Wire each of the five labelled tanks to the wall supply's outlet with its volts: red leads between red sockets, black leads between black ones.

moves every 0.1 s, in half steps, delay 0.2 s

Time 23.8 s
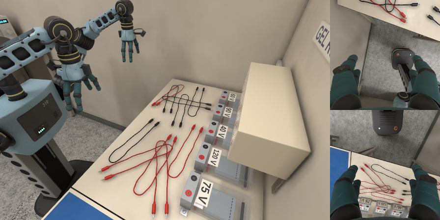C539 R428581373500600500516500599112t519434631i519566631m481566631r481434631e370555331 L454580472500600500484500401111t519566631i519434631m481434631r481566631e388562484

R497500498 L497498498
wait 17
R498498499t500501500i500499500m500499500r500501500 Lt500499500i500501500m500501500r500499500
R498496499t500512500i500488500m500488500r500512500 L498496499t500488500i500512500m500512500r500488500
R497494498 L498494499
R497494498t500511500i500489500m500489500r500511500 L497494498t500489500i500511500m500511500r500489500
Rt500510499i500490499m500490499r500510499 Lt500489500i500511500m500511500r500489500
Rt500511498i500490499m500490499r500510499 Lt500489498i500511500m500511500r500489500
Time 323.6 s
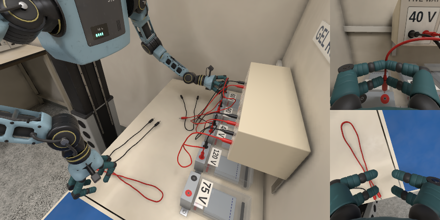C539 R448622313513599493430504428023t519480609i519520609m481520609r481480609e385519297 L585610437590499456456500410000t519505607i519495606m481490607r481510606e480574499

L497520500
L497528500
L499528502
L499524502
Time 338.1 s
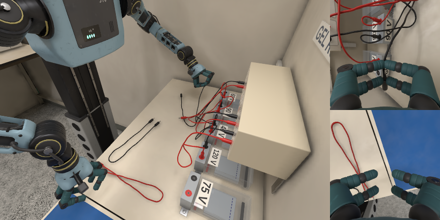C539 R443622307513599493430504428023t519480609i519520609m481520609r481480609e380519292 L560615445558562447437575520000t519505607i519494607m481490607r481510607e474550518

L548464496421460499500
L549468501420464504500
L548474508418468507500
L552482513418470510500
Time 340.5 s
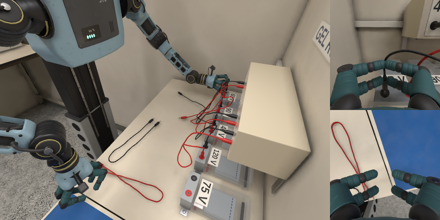C539 R443622307513599493430504428023t519480609i519520609m481520609r481480609e380519292 L591616449590500456456500410000t519505607i519494607m481490607r481510607e488566498

hold
hold
L499510502
L500518500
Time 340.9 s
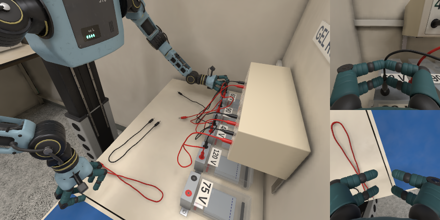C539 R443622307513599493430504428023t519480609i519520609m481520609r481480609e380519292 L591616449590500456456500410000t519505607i519494607m481490607r481510607e489567497

L500524500
L500526500
L500524500
hold
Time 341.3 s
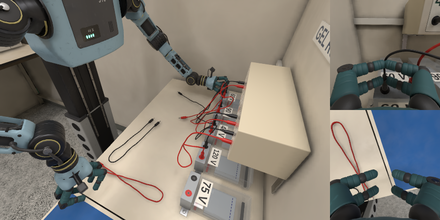C539 R443622307513599493430504428023t519480609i519520609m481520609r481480609e380519292 L591618449590500456456500410000t519505607i519494607m481490607r481510607e489567495

hold
hold
L500510503t500486486i500521477r500479479
L500502503t500492491i500515485m500516486r500485486
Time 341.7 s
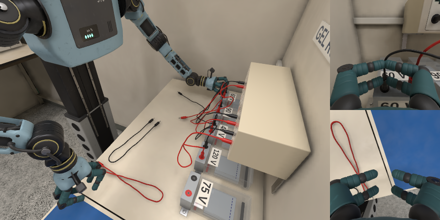C539 R442622307513599493430504428023t519480609i519520609m481520609r481480609e380519292 L591619449590500456456501410000t519505607i519494607m481490607r481510607e490568494

L500502503t500504498i500500496m500503497r500498497
L499502502498500499500t500514502i500488501m500492502r500509502
L499502502t500515502i500485502m500490502r500511502
Lt500515503i500484504m500489503r500511503
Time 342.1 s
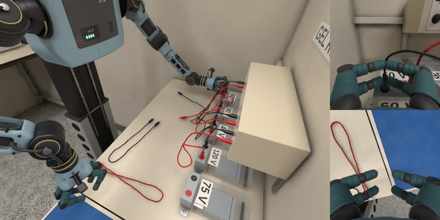C539 R443622307513599493430504428023t519480609i519520609m481520609r481480609e380519292 L591619449590501456456500410000t519507606i519494606m481489607r481511607e489568495

Lt500506501i500492502m500494502r500506502
Lt500501501i500498501m500498501r500502501
Lt500498500r500499500
hold
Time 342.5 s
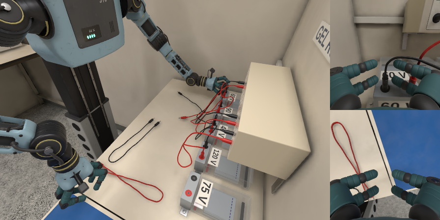C539 R443622307513599493430504428023t519480609i519520609m481520609r481480609e380519292 L591619449590500456456500410026t519522609i519479609m481479609r481521609e489568495

L497498500
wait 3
L477496511506506502500
L455494521513514502500
R499500502501502498500 L425486534525524506500
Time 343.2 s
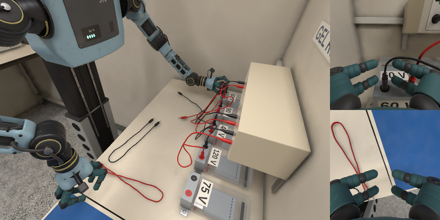C539 R443622307513599493430504428023t519480609i519520609m481520609r481480609e380519292 L591619449590500456456500410024t519520609i519480609m481479609r481520609e489568495

L408476541536534512500
L406462537547542520500
L410454521557548527500
R497500500 L417456498562550531500
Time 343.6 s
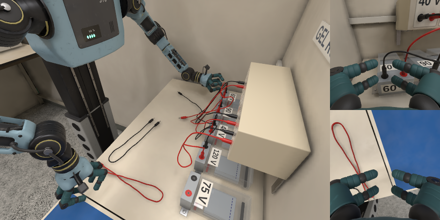C539 R443622307513599494430505429023t519480609i519520609m481520609r481480609e380519292 L581617453584509447446509416024t519520609i519480609m481480609r481520609e485559508

R498500499 L413466476564550535500
L404482462559546541500e585322483
L392492451553536549500e566360467
L383500449538522560500e541406471
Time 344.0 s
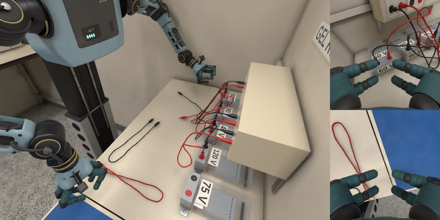C539 R443622307513599494430505429023t519480609i519520609m481520609r481480609e380519292 L566611455564543436424523440024t519520609i519480609m481480609r481520609e492529520

L379504448520506567500e528440479
L382508448503492574500e514478488
L390512447493480577500e502514501
L397514447485470578500e481548519
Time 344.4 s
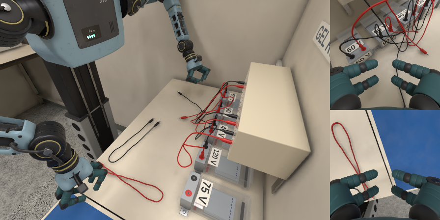C539 R443622307513599494430505429023t519480609i519520609m481520609r481480609e380519292 L547612447535574442410508457024t519520609i519480609m481480609r481520609e501509515

L404518452480464577500e467570525
L407520451480460575500e452592532
L408522453483462574500e439610529
L409526451491466573500
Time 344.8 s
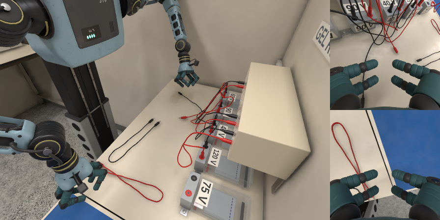C539 R443622307513599494430505429023t519480609i519520609m481520609r481480609e380519292 L531614439512580441420472447024t519520609i519480609m481480609r481520609e500514516

L409532451505474571500
L416536448531480552500
L429538451556484531500
L460538456576480504500
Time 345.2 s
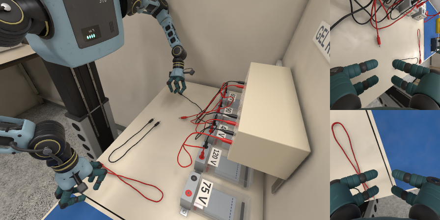C539 R443622307513599494430505429023t519480609i519520609m481520609r481480609e380519292 L513619429488575434458436435024t519520609i519480609m481480609r481520609e490533520

L494538464584474487500
L531536468585468476500
L561536468577468472500
L594540457555476479500
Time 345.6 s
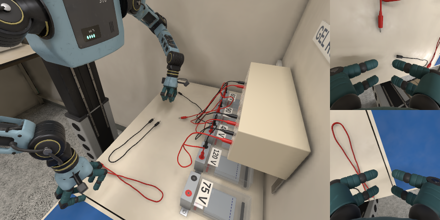C539 R443622307513599494430505429023t519480609i519520609m481520609r481480609e380519292 L504626422484592464473461412024t519520609i519480609m481480609r481520609e489553511

L615544445532488486500
L613546447
L596542457
L559528477
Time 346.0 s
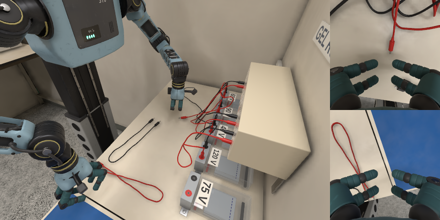C539 R443622307513599494430505429023t519480609i519520609m481520609r481480609e380519292 L518633415499600498485498401024t519520609i519480609m481480609r481520609e493570488

L529514491
hold
R498498503 L501502506
hold
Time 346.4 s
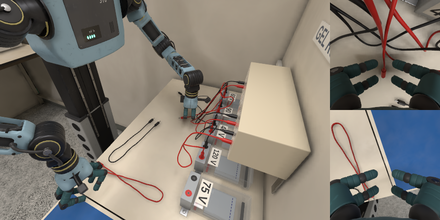C539 R443622307513599494430505429023t519480609i519520609m481520609r481480609e380519292 L531639409500600500485500401024t519520609i519480609m481480609r481520609e498572477

hold
hold
L500502503
L502502504
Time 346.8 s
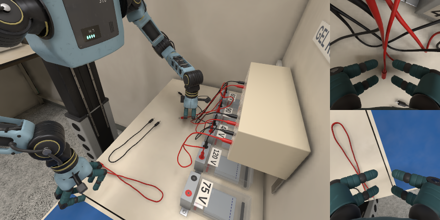C539 R443622307513599494430505429023t519480609i519520609m481520609r481480609e380519292 L531639409500600500485500401024t519520609i519480609m481480609r481520609e497572477

L502502504
hold
hold
hold
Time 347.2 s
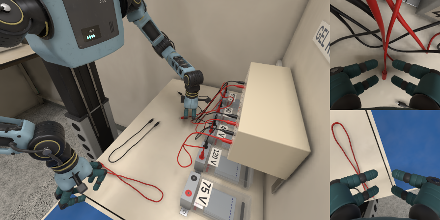C539 R443622307513599494430505429023t519480609i519520609m481520609r481480609e380519292 L531639409500600500485500401024t519520609i519480609m481480609r481520609e497572477

L499500502498502489500
L499500502497504478500
L496500502493506462500e485498534
L493498502490508453500
L493498502490508453500e468504536
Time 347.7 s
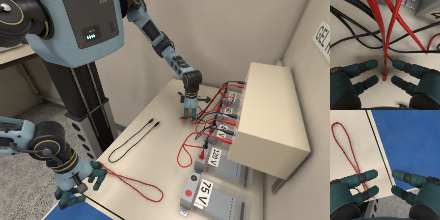C539 R443622307513599494430505429023t519480609i519520609m481520609r481480609e380519292 L532640409505600499484500401024t519520609i519480609m481480609r481520609e497572478

L494500501491506461500e458512524
L496512499495504476500e455520507
L497524500497502488500e459522495
L499528502e472518491
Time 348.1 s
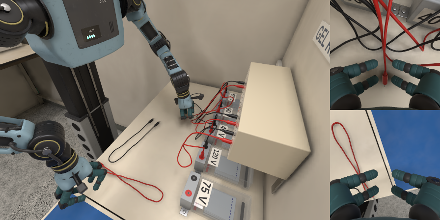C539 R443622307513599494430505429023t519480609i519520609m481520609r481480609e380519292 L531639409530595494480500402024t519520609i519480609m481480609r481520609e492572484

L500524503
L499514504
hold
hold
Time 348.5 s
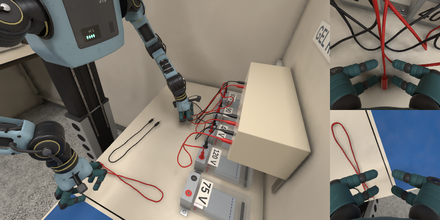C539 R443622307513599494430505429023t519480609i519520609m481520609r481480609e380519292 L531643409535593492479500402024t519520609i519480609m481480609r481520609e486575484

L499506502t500495500i500505500m500505500r500495500
L499510502
Lt500495500i500505500
L499510502t500495500i500505500m500504501r500496501
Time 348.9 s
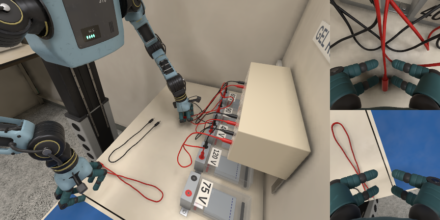C539 R443622307513599494430505429023t519480609i519520609m481520609r481480609e380519292 L531644409535593492479500402020t519518609i519482609m481482608r481518609e486575484

Lt500495500i500505500m500504501r500496501
Lt500495500i500505500
Lt500495500i500505500m500501502r500499502
Lt500495500i500505500m500498502r500502502
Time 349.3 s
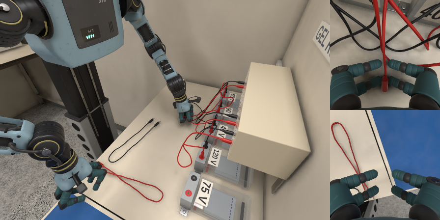C539 R442622307514599494430505429023t519480609i519520609m481520609r481480609e380519292 L531644409535593492479500402008t519512609i519487609m481487607r481513607e486576483

Lt500495500i500505500
Lt500495500i500505500
Lt500494499i500506499
Lt500495496i500507495m500504499r500496499
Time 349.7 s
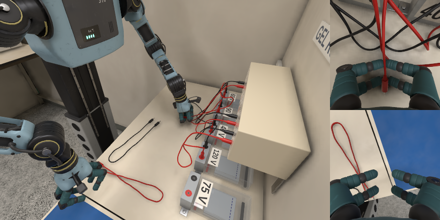C539 R443622307514599494430505429023t519480609i519520609m481520609r481480609e380519292 L531644409535593492479500402000t519507610i519492610m481487607r481513607e486576483

Lt500489489i500517484m500514491r500486491
Lt500483481i500524472m500522481r500478481
Lt500482481i500525470m500522479r500478479
Lt500484483i500524473m500521480
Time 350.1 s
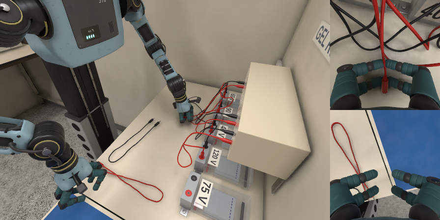C539 R443622307513599494430505429023t519480609i519520609m481520609r481480609e380519292 L531645409535593492479500402000t519506610i519492610m481489606r481511606e486576483

Lt500485485i500523475r500479480
Lt500486488i500521478m500513490r500486489
Lt500488491i500519483m500510493r500489492
Lt500491493i500516487m500507496r500492495
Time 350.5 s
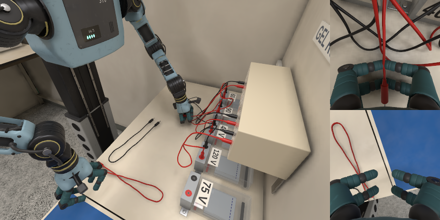C539 R443622307513599494430505429023t519480609i519520609m481520609r481480609e380519292 L532645409535593492479500402000t519504606i519495607m481496602r481505603e486576483

Lt500493496i500512491m500504498r500496498
Lt500492495i500513490m500505497r500495497
Lt500490493i500515487m500507494r500492494
Lt500488491i500518484m500510492r500490492
